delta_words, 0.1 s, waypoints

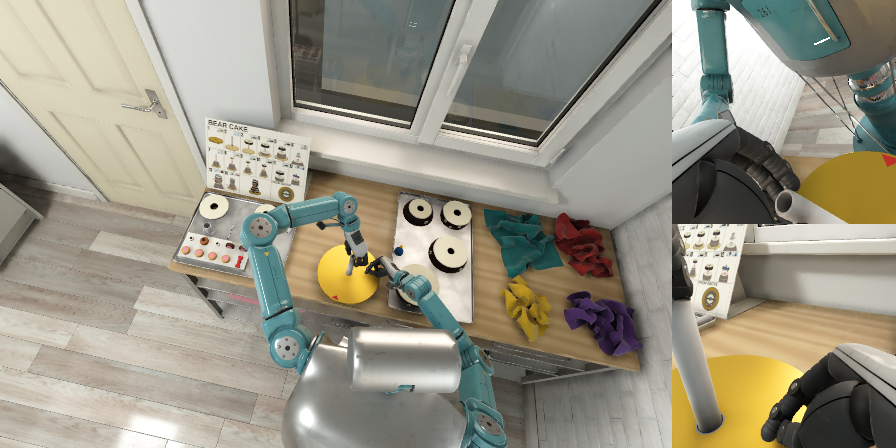R 205 1216 484, -68 74 1, 1 -1 100, 0, tips 10 53 119, 21 43 121, 7 45 65. L 136 1091 484, -1 100 0, -61 -1 79, 28, tips 15 -25 124, 24 -68 126, 6 -68 125. Base. Camera 1263, 6 87 49, 100 -7 0

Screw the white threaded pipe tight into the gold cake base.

R right 2 down 8 near 1 tipnear 1 tipright 1t497490504i504506503m500500498 L down 1 ccw 29 close 1t500500500i500500500m500501500 B500500500
